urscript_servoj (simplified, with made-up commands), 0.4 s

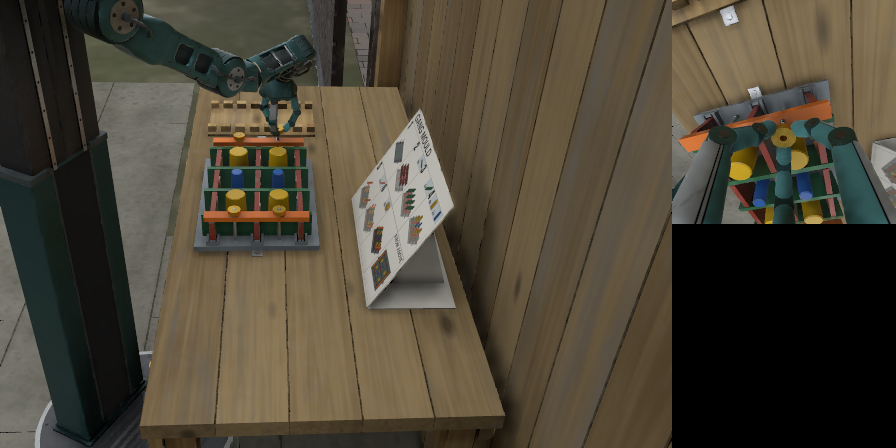R joints -77 47 45 39 -90 94, 133 536 124, 0 -2 -100, 96 -28 1, 22, tips 0 -19 151, 16 9 151, -17 10 152. Torso joints 758. Base. Camera 973 -993 1054, -32 75 -58, 90 42 5
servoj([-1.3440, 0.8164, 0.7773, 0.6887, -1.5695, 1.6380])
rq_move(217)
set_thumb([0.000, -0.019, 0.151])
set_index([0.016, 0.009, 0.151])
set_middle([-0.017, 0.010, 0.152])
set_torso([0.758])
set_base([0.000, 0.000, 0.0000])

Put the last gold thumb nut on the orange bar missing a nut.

servoj([-1.3466, 0.8294, 0.7162, 0.6873, -1.5323, 1.6100])
rq_move(243)
set_thumb([-0.001, 0.002, 0.140])
set_index([-0.011, -0.002, 0.134])
set_middle([0.013, -0.008, 0.130])
set_base([0.000, 0.000, 0.0001])
